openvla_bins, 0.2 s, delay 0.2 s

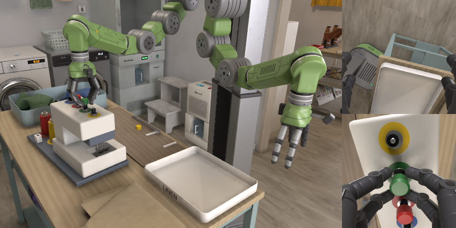R -315 -49 1071, -1 92 39, -80 22 -55, 17, tips 18 -16 147, 18 16 146, -18 16 146, -18 -15 146. L 344 106 846, -1 92 39, -61 30 -73, 126, tips 18 74 147, 18 -74 147, -18 -74 147, -18 74 147. Base. Camera 1422, 1 -92 -39

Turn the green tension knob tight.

129 128 128 130 44 92 30 128 128 128 128 128 128 128 127 129 128 129 128 128 128 128 128 128 128 255 128 128 128 128 128 128 128 128 128 128 128 128 128 128 128
